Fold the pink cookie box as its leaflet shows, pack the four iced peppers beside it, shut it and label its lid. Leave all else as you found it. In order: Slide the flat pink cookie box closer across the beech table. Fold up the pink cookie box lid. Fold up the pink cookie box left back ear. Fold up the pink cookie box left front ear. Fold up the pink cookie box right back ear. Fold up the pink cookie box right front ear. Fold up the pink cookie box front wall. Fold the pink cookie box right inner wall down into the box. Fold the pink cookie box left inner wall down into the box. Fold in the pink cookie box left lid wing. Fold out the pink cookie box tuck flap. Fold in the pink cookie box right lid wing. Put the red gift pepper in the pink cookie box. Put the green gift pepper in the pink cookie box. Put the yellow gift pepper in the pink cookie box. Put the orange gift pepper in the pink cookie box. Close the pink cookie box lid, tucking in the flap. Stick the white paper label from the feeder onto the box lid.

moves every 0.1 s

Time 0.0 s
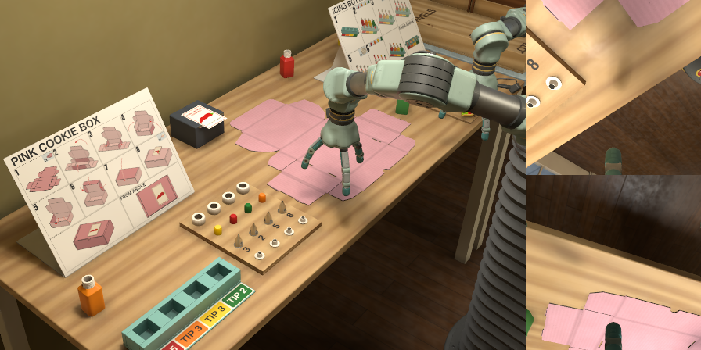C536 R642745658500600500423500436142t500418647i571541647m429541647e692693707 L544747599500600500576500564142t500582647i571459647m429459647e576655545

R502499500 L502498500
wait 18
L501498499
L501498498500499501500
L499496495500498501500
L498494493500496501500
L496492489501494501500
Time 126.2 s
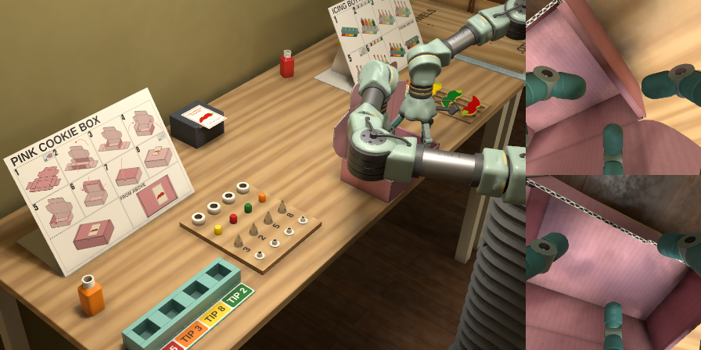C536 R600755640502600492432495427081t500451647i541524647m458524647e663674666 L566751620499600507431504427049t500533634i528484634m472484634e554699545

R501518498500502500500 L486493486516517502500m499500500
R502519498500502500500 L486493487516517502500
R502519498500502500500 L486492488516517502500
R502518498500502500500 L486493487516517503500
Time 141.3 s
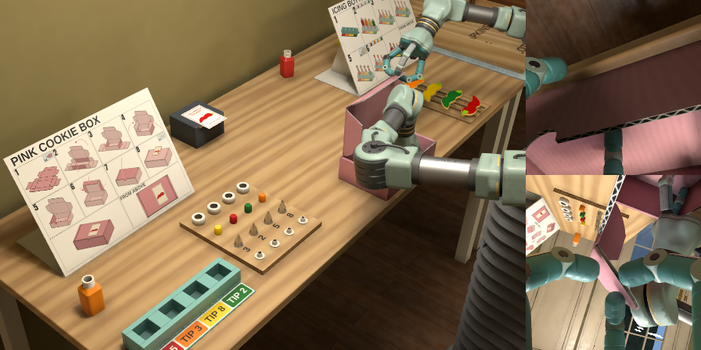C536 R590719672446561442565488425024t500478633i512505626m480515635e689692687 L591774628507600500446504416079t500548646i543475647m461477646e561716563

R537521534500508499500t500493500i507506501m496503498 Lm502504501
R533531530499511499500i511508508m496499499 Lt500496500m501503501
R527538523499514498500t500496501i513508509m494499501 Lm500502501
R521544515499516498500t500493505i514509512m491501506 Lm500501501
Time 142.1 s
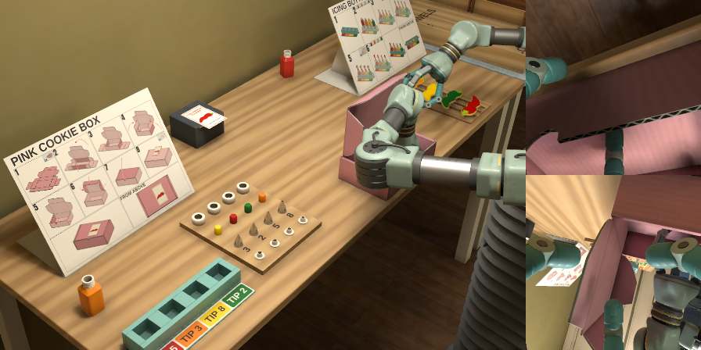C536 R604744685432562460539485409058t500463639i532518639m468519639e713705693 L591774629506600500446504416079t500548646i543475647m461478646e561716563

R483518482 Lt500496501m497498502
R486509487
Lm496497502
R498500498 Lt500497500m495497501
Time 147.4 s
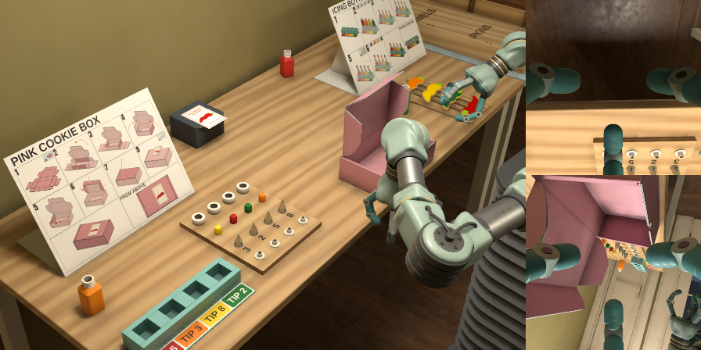C536 R624735658425561474523488403059t500463639i532518639m468519639e735691693 L568744539500600500481500402059t500538639i532481639m468481639e573699471

hold
hold
R503498500
hold
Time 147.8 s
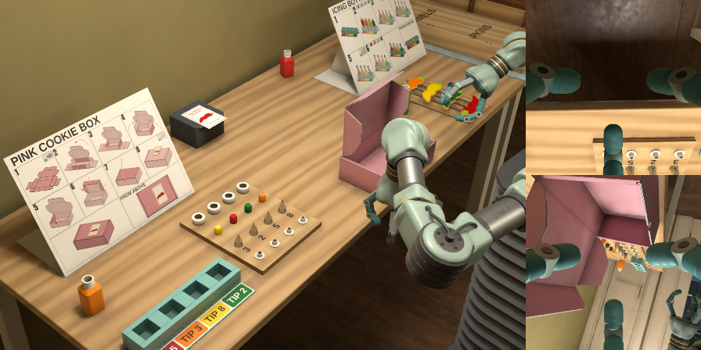C536 R624735657425561475523489403059t500463639i532518639m468519639e735691693 L568743539500600500481500402059t500538639i532481639m468481639e573699471

hold
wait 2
Rt500498501i501501501m499501501
Rt500489506i509506506m491505506
Rt500473509i519511509m480511509
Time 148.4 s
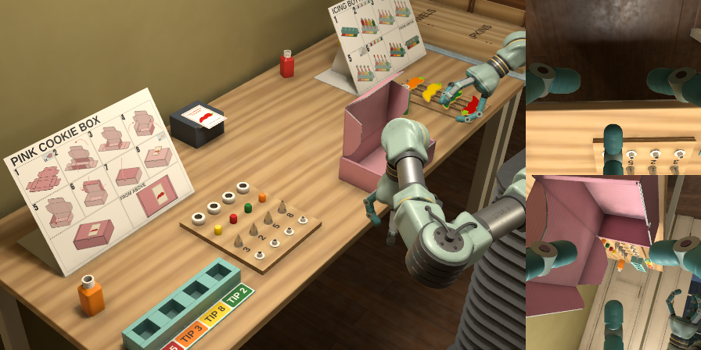C536 R624735658425561475523489403071t500456643i537522643m463522643e736691693 L568744539500600500481500402059t500538639i532481639m468481639e573699471

Rt500465507i533519507m467518507
Rt500470502i530517502m470517502
hold
Rt500490498
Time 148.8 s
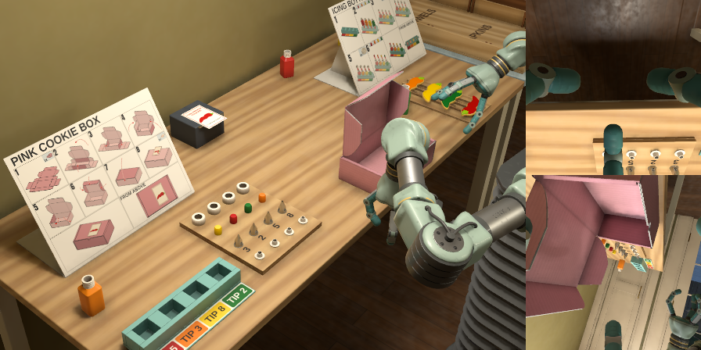C536 R624735658425561475523489403141t500422648i568539648m431539648e736691693 L568743539500600500481500402059t500538639i532481639m468481639e573699471

Rt500496499
hold
hold
R518499505
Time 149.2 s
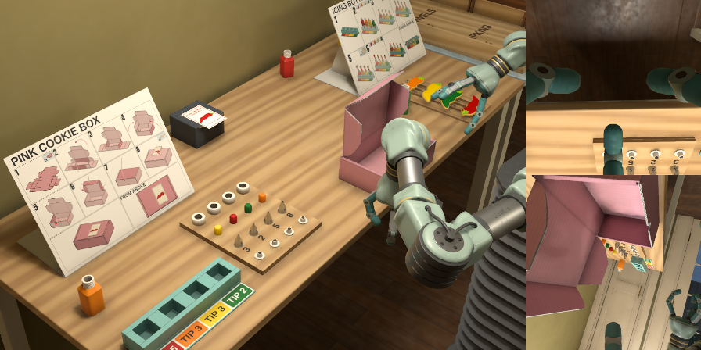C536 R625735658425561475524489403142t500418647i570541647m429541647e736691693 L568744539500600500481500402059t500538639i532481639m468481639e573699471

R534499510
R548499515
R549498515
R536498511
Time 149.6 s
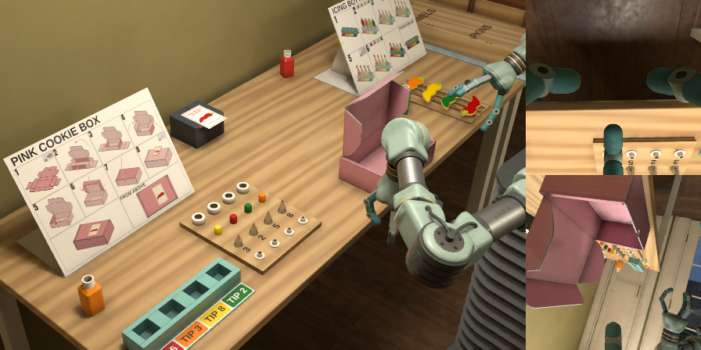C536 R639735662425561475523489403142t500418647i571541647m429541647e750693690 L569743539500600500481500402059t500538639i532481639m468481639e573699471

hold
hold
hold
hold
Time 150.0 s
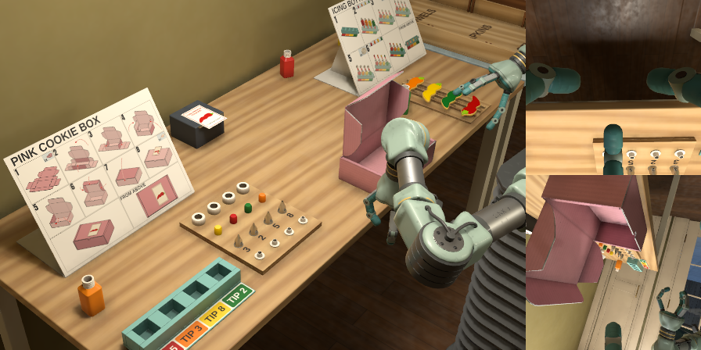C536 R641735663425561475523489403142t500418647i571541647m429541647e755694688 L568744539500600500481500402059t500538639i532481639m468481639e573699471

hold
R502499499 B504498502
B514494509
B527487518
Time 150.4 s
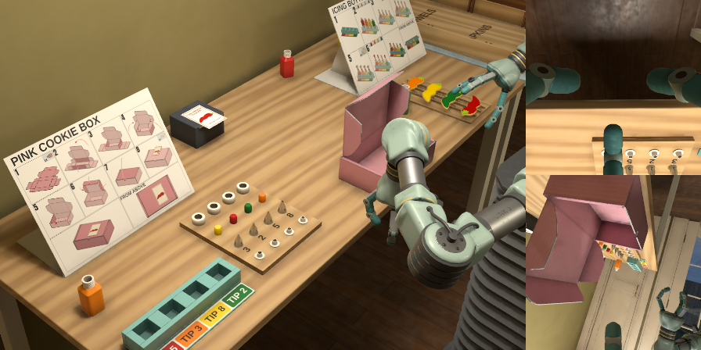C536 R639734665425561474525489404142t500418647i571541647m429541647e753694691 L568743540500600501482501402059t500538639i532481639m468481639e573699472

B539482525
B546479528
B546480527
B539483524
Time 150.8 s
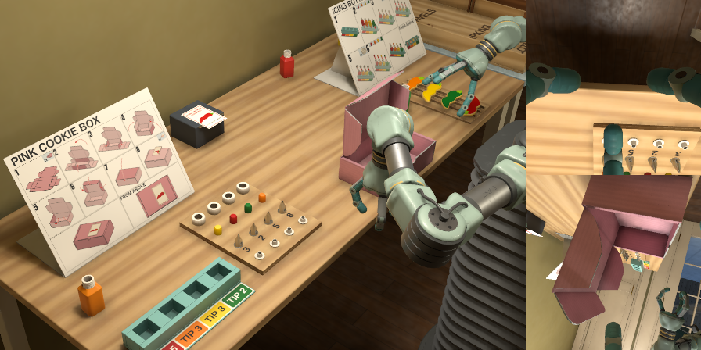C536 R625736681428561468532488406142t500418647i571541647m429541647e736694714 L563743551500600500489500401059t500538639i532481639m468481639e574699482

B527488517
B512495508
hold
hold
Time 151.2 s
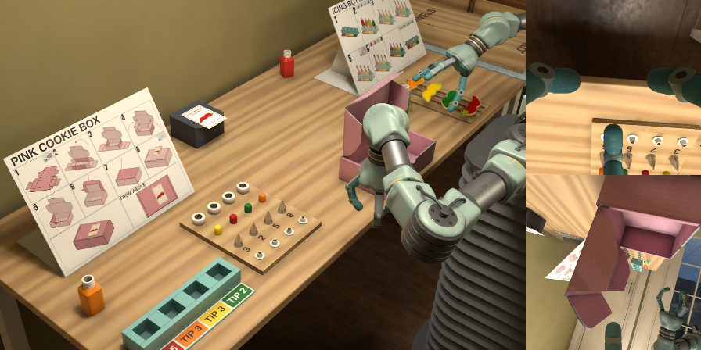C536 R619735685429561466535488407142t500418647i571541647m429541647e729694723 L561743553500600500492500400059t500538639i532481639m468481639e575699485

hold
L498500503
hold
hold
